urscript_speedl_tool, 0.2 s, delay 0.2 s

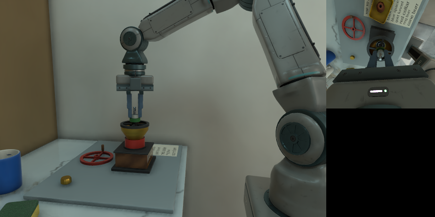R -87 133 682, 0 100 0, 98 0 18, 20. Camera 316, 0 17 99, 100 -1 0

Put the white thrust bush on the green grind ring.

speedl(in_tool([0.000, 0.000, 0.000, 0.00, 0.00, 0.00]), a=5)
rq_move(175)
